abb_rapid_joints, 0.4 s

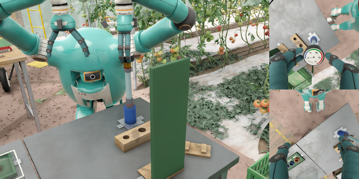R joints 158 51 -75 97 131 -103 -2, 371 -16 291, 0 0 -100, 0 100 0, 126, tips 0 -75 146, 12 74 147, -12 74 147. L joints 151 79 -76 102 -54 113 -121, 424 214 288, 0 -1 -100, -100 9 0, 59, tips 0 39 145, 12 -38 147, -12 -38 146. Torso joints 322. Base. Camera 1272 258 542, -91 -2 -42, -1 100 -4
T_ROB_R: MoveAbsJ [157.8,50.7,-74.5,97.2,130.9,-103.1,-2.2], vmax, fine, tool0;
T_ROB_R: g_MoveTo 126.1;
T_ROB_R: Set_thumb [0.0,-74.9,145.6];
T_ROB_R: Set_index [11.5,73.6,146.7];
T_ROB_R: Set_middle [-11.5,73.6,146.7];
T_ROB_L: MoveAbsJ [151.2,79.1,-75.6,101.6,-54.4,112.9,-121.4], vmax, fine, tool0;
T_ROB_L: g_MoveTo 59.4;
T_ROB_L: Set_thumb [0.0,38.9,145.3];
T_ROB_L: Set_index [11.5,-37.7,146.6];
T_ROB_L: Set_middle [-11.5,-37.6,146.5];
Set_torso [321.9];
Set_base [0.0,0.0,0.0];

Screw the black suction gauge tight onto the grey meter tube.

T_ROB_R: MoveAbsJ [157.8,50.7,-74.5,97.1,130.9,-103.1,-2.2], vmax, fine, tool0;
T_ROB_L: MoveAbsJ [157.4,79.7,-84.1,101.5,-52.8,110.1,-70.3], vmax, fine, tool0;
T_ROB_L: g_MoveTo 61.3;
T_ROB_L: Set_thumb [0.0,39.9,145.3];
T_ROB_L: Set_index [11.5,-38.9,146.6];
T_ROB_L: Set_middle [-11.5,-38.8,146.5];
Set_base [0.0,-0.1,0.0];
